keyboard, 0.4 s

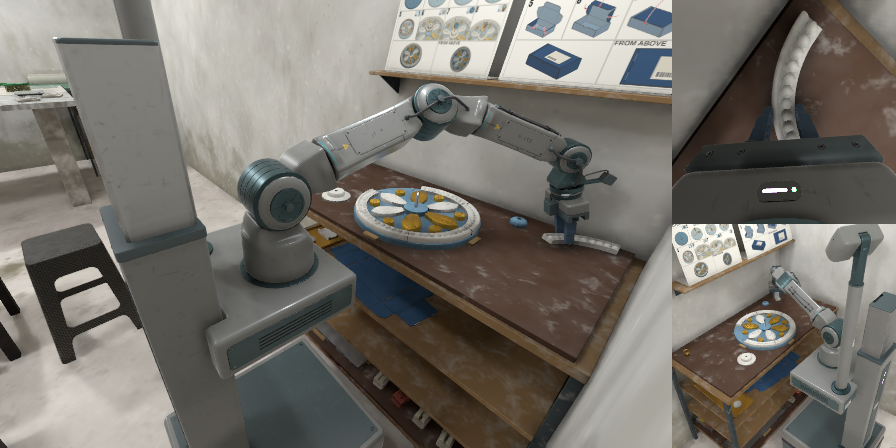R 616 421 721, 31 95 -2, -6 0 -100, 33. Base. Camera 458, 1 49 87, 100 -2 0

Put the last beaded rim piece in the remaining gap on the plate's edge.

> a37 r19 w24 q2 x10
